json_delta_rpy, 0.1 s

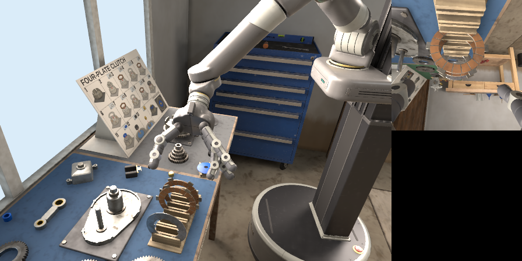R 618 534 141, 12 81 -57, -99 15 1, 127, tips 0 -76 176, 30 119 162, 0 74 178, -30 124 158. Camera 548 1079 570, 6 -86 -51, -99 -10 4

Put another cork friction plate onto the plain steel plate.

{"arm": {"position": {"x": 0.4, "y": 0.8, "z": -7.1}}}
